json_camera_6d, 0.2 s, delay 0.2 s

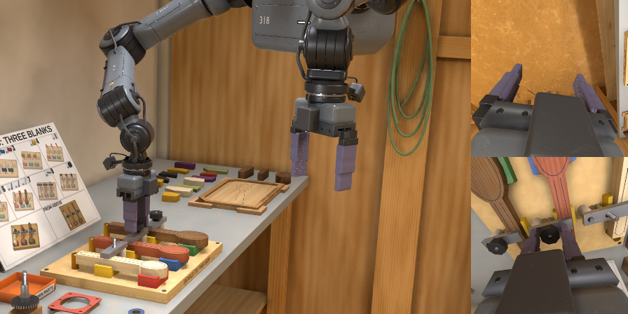R -230 155 1577, -4 98 22, -42 18 -89, 40. L 138 30 1106, -4 98 22, -59 -20 78, 94. Base. Camera 1456, 4 -98 -22
{"right": {"position": [-0.230, 0.155, 1.577], "rotation": [0.908, 0.125, -0.399, -0.416, 0.181, -0.891], "gripper": 0.040}, "left": {"position": [0.138, 0.030, 1.106], "rotation": [-0.808, 0.096, -0.582, -0.588, -0.196, 0.784], "gripper": 0.094}, "base": [0.000, 0.000, 0.000]}

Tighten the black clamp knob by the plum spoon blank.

{"right": {"position": [-0.230, 0.155, 1.576], "rotation": [0.912, -0.052, 0.408, 0.409, 0.213, -0.887], "gripper": 0.040}, "left": {"position": [0.138, 0.030, 1.106], "rotation": [-0.808, 0.096, -0.582, -0.589, -0.196, 0.784], "gripper": 0.094}, "base": [0.000, 0.000, 0.000]}
